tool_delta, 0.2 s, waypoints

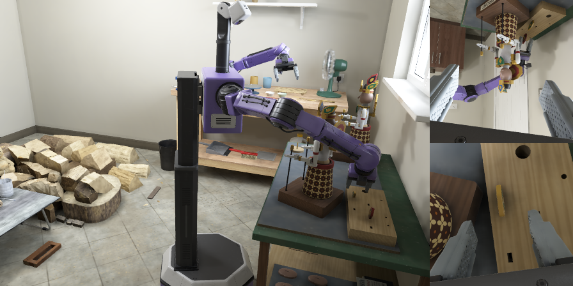R 585 610 1227, 18 82 54, 95 0 -31, 60. L 393 285 1835, 6 58 -81, 99 -14 -3, 94. Base. Camera 750, 1 34 94, 100 -3 0

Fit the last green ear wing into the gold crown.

R499500509500499500500 L500499500500500501500 B500500500
